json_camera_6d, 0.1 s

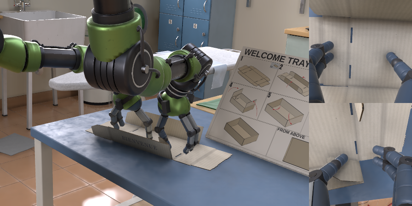R 63 114 1235, 11 97 22, 82 3 -57, 46, tips 0 -32 145, 12 30 146, -12 30 146. L -62 79 1376, 14 80 58, 80 25 -54, 98, tips 0 58 144, 12 -56 146, -12 -58 146. Base. Camera 504, 5 -95 -30
{"right": {"position": [0.063, 0.114, 1.235], "rotation": [0.563, -0.244, 0.790, 0.819, 0.032, -0.574], "gripper": 0.046, "thumb": [0.000, -0.032, 0.145], "index": [0.012, 0.030, 0.146], "middle": [-0.012, 0.030, 0.146]}, "left": {"position": [-0.062, 0.079, 1.376], "rotation": [0.582, -0.538, 0.610, 0.802, 0.251, -0.542], "gripper": 0.098, "thumb": [0.000, 0.058, 0.144], "index": [0.012, -0.056, 0.146], "middle": [-0.012, -0.058, 0.146]}, "base": [0.000, 0.000, 0.000]}

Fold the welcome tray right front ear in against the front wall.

{"right": {"position": [0.056, 0.111, 1.229], "rotation": [0.605, -0.226, 0.763, 0.790, 0.048, -0.612], "gripper": 0.045, "thumb": [0.000, -0.031, 0.145], "index": [0.012, 0.031, 0.146], "middle": [-0.012, 0.031, 0.146]}, "left": {"position": [-0.067, 0.094, 1.379], "rotation": [0.598, -0.521, 0.609, 0.795, 0.290, -0.533], "gripper": 0.096, "thumb": [0.000, 0.057, 0.145], "index": [0.012, -0.056, 0.147], "middle": [-0.012, -0.056, 0.146]}, "base": [0.000, 0.000, 0.000]}
